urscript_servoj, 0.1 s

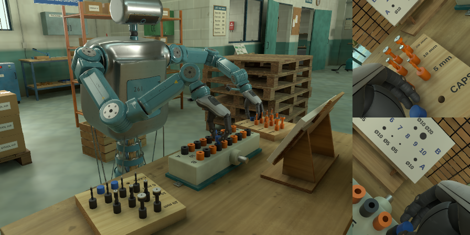R joints 62 13 -43 94 21 -96 41, 599 -87 924, 0 0 -100, 100 4 0, 11, tips 15 34 124, 24 60 125, 6 61 125. L joints 25 87 -36 112 61 -39 30, 465 426 846, 0 0 -100, -99 11 0, 28, tips 15 -25 124, 23 -68 126, 6 -68 125. Torso joints 256. Base. Camera 1075 -812 1238, -65 71 -28, 74 67 -2
servoj([1.0852, 0.2290, -0.7505, 1.6416, 0.3698, -1.6688, 0.7174]) # right
rq_move(226) # right
set_thumb([0.015, 0.034, 0.124]) # right
set_index([0.024, 0.060, 0.125]) # right
set_middle([0.006, 0.061, 0.125]) # right
servoj([0.4414, 1.5161, -0.6202, 1.9627, 1.0635, -0.6783, 0.5214]) # left
rq_move(180) # left
set_thumb([0.015, -0.025, 0.124]) # left
set_index([0.023, -0.068, 0.126]) # left
set_middle([0.006, -0.068, 0.125]) # left
set_torso([0.256])
set_base([0.000, 0.000, 0.0000])

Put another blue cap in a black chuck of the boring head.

servoj([1.0762, 0.2309, -0.7534, 1.6392, 0.3656, -1.6579, 0.7181]) # right
rq_move(255) # right
set_thumb([0.019, 0.062, 0.112]) # right
set_index([0.021, 0.046, 0.119]) # right
set_middle([0.005, 0.047, 0.118]) # right
servoj([0.4396, 1.5232, -0.6204, 1.9677, 1.0646, -0.6752, 0.5257]) # left
rq_move(189) # left
set_thumb([0.015, -0.027, 0.124]) # left
set_index([0.023, -0.064, 0.125]) # left
set_middle([0.007, -0.066, 0.125]) # left
